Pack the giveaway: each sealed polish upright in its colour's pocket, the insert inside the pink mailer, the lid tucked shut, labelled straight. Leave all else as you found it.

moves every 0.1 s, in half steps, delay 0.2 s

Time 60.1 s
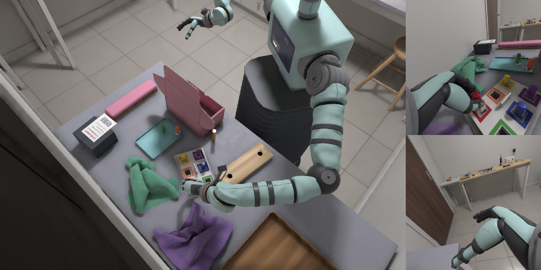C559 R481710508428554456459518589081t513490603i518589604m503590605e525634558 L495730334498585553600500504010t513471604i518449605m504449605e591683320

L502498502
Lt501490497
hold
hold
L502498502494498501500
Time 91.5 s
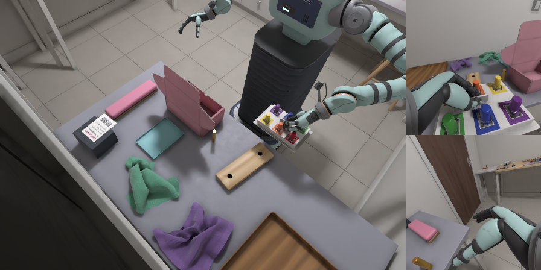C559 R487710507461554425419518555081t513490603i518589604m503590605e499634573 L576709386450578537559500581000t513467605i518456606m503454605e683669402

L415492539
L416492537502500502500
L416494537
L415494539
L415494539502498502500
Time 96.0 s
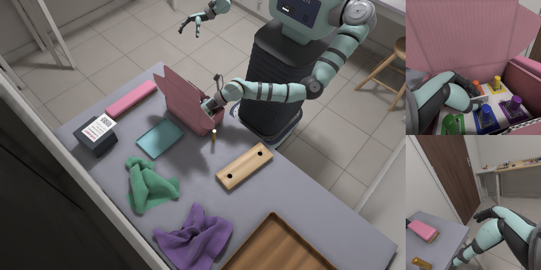C559 R487710508461554425419518555081t513490603i518589604m503590605e499634573 L497738420448576539558499581012t512473605i518450606m503448605e608699419

hold
hold
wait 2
L504498499
hold
hold
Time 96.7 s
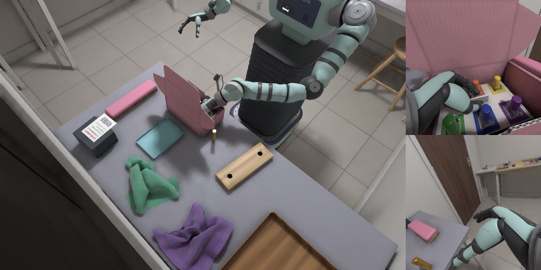C559 R487710508461554425419518555081t513490603i518589604m503590605e499634573 L497738420448576539558499581014t513474605i518448605m503448605e608699419

hold
Rt500503501i500498501m500499500 L511490494
Rt500511503i500493502m500496501 L518480491
Rt500504501i500496501m500495500 L516464491
Rt500506501i500496501m500497500 L509446494
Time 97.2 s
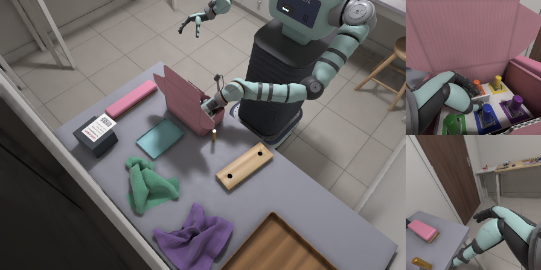C559 R487710508461554425419518555081t513490603i518589604m503589605e499634573 L497737419448576538558499581014t513474605i518447605m503448605e609699419

Rt500516502i500490502m500494500 L507428495e503468476
Rt500502500i500497500m500497500 L511416496
Rt500499499i500499499m500496500 L520410490502500502500
Rt500495498m500496499 L533410478503496505500t500501499i499499500m501498500
Rt500499499i500499499m500496500 L556430460504490509500
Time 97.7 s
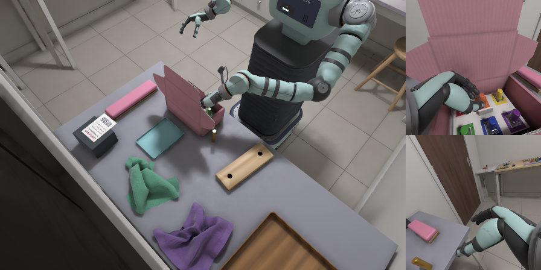C559 R487710508461554425419518555063t513505606i518578607m503582606e499634573 L500722417447576538558499581014t513474605i518447605m503448605e611693413

Rt500502499i500497499m500495500 L578456445506486513500t500502500i500498500
Rt500503500i500496500m500495500 L586478435508482514500t500503500i500498500m500498500e589510470
Rt500504500i500495500m500495500 L585488429508482514500t500503500i500497500m500497500e590508476
Rt500505500i500494500m500495500 L574490420507482516500e582508485
Ri500495500m500495500 L560490412509480516500t500502500i500498500m500498500e565504490
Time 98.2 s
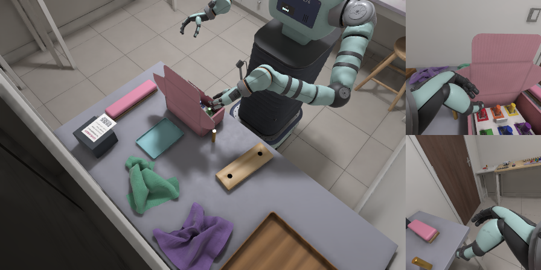C559 R487710508461554425419518555061t513502605i518576605m504576605e499634573 L516706405437569535549500587018t513476604i518446605m504445605e628692404

Rt500504500i500495500m500495500 L530490408508482514500t500502500
Rt500504500i500495500m500495500 L501492409504488511500
Rt500504500i500495500m500496500 L479494427501492506500
Rt500504500m500497500 L471494450500496502500
Rt500502500m500499500 L480496476
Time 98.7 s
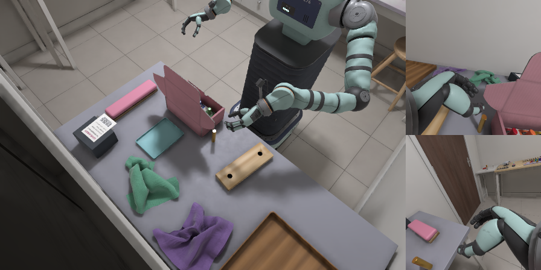C559 R487710508461554425419518555048t513508605i518568605m504568605e499634573 L527704381424558529535500594023t513479604i518443605m504443605e641691401

Rt501511499i500493499m500496499 L493496495
Rt500501500i500499500m500499500
Rt499500500i500502500
Rt500497500
Rt500499500i500502500m500501500
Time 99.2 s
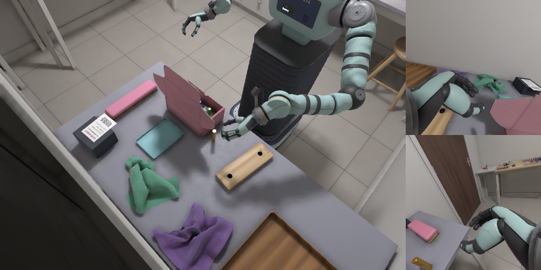C559 R487710508461554425419518555034t513516604i518562605m504564605e499634573 L522703374423557527534500594024t513479604i518443605m504442605e636689401

R502496500 L502500502
hold
hold
R502496502 L502496502
hold
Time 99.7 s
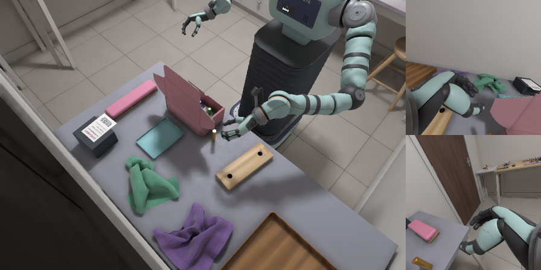C559 R487710507461554425419518555039t513514604i518565605m504565605e499634573 L522704374423557527534500594024t513479604i518443605m504442605e636690401

hold
R502496502498502500500
R495492503494506499500
R484486509485516495500
R470480517471528492500e507494518
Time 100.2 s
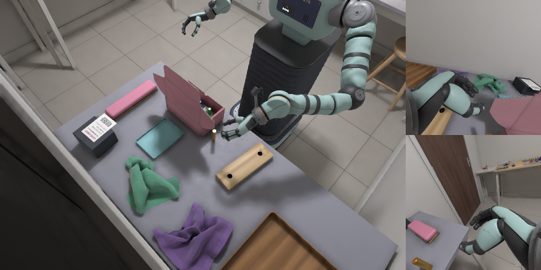C559 R487710508461553425419518556039t513514604i518565605m504565605e499634573 L522704374423557527534500594024t513479604i518443605m504442605e636690401

R459474525459540490500e508490520
R449470533448550486500e512490531
R443466542434560483500e515492538
R440466550420570481500e518498546
R442468558408578479500e521504551
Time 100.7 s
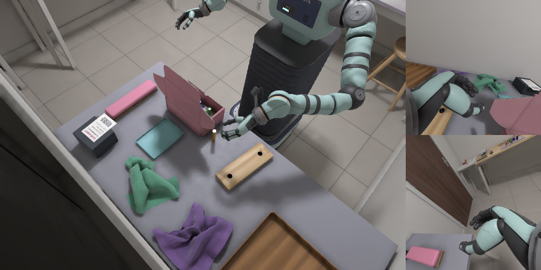C559 R477704513442534426441544567039t513513604i518565605m504565605e502632580 L522704374423557527534500594024t513479604i518443605m504442605e636689401

R446476561399584477500e522514553
R454486560387590472500e521524553
R463498554378596469500e521534553
R476510540372600466500e516542546
R488522520369600461500e513558541
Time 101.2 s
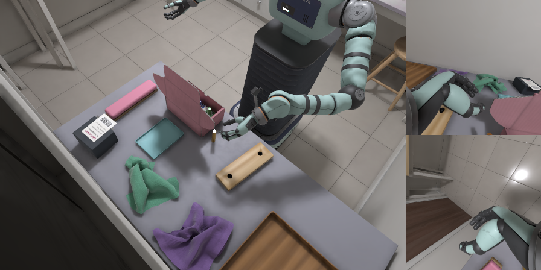C559 R460697530404503473497598520039t513513604i518565605m504565605e508636596 L522704374423557527534500594024t513479604i518443605m504442605e636690401

R497528495366598454500e510564532
R506528471368596446500e505568519
R512522445371592439500e500580512
R517512424377586432500
R519500410386578427500
